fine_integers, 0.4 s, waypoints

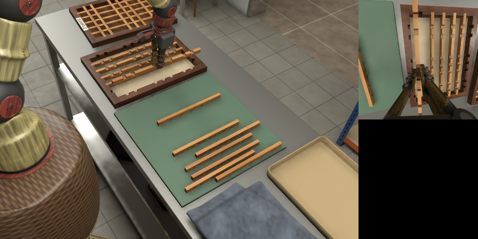R 655 101 113, 6 16 -98, 31 93 17, 11. Base. Camera -195 -665 1056, 53 41 -74, 64 -77 3
65503,10135,11278,4986,30531,2629,1116,0,0,0

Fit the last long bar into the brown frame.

67010,12955,6890,4827,30420,3136,34,-1,2,2
